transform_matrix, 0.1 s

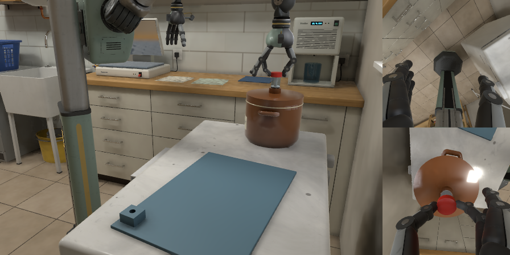R 523 -538 1105, -1 0 -100, -82 58 1, 31, tips 0 -25 144, 23 78 145, 0 24 146, -23 84 143. L 405 60 1179, 0 0 -100, 0 -100 0, 126, tips 0 76 145, 23 -74 147, 0 -74 147, -23 -74 147. Base. Camera -224 -1373 1269, 42 85 -32, 90 -44 0
right matrix: -0.579 -0.816 -0.010 0.523 -0.816 0.579 -0.003 -0.538 0.009 0.007 -1.000 1.105; gripper: 0.031; thumb: 0.000 -0.025 0.144; index: 0.023 0.078 0.145; middle: 0.000 0.024 0.146; ring: -0.023 0.084 0.143
left matrix: 1.000 0.001 -0.001 0.405 0.001 -1.000 0.001 0.060 -0.001 -0.001 -1.000 1.179; gripper: 0.126; thumb: 0.000 0.076 0.145; index: 0.023 -0.074 0.147; middle: 0.000 -0.074 0.147; ring: -0.023 -0.074 0.147
base: 0.000 0.000 0.000

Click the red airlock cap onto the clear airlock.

right matrix: -0.579 -0.815 -0.015 0.522 -0.815 0.579 -0.001 -0.538 0.009 0.012 -1.000 1.094; gripper: 0.016; thumb: 0.000 0.008 0.128; middle: 0.000 -0.024 0.116; ring: -0.023 0.089 0.140
left matrix: 1.000 0.001 -0.001 0.407 0.001 -1.000 0.001 0.059 -0.001 -0.001 -1.000 1.179
